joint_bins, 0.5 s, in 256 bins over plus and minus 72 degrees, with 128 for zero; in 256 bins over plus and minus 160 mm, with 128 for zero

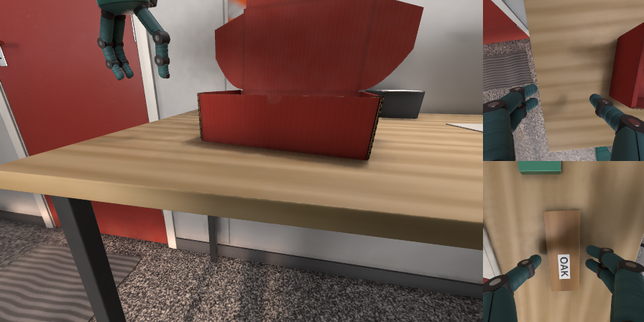R joints 91 117 -73 88 -70 78 -5, 424 -599 33, -1 -1 -100, -100 0 1, 68, tips 0 -43 145, 12 42 147, -12 42 147. L joints 110 75 -53 99 -89 98 -54, 572 247 118, 16 -3 -99, -26 -97 -1, 80, tips 0 49 145, 12 -48 147, -12 -48 147. Torso joints 291. Base. Camera 178 11 93, 93 11 -35, 12 -99 0

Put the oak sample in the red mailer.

126 127 126 128 128 124 128 102 128 134 128 128 123 128 128 123 128 128 128 128 128 128 128 128 161 128 128 128 128 128 128 128 128 128 128 128 128 128
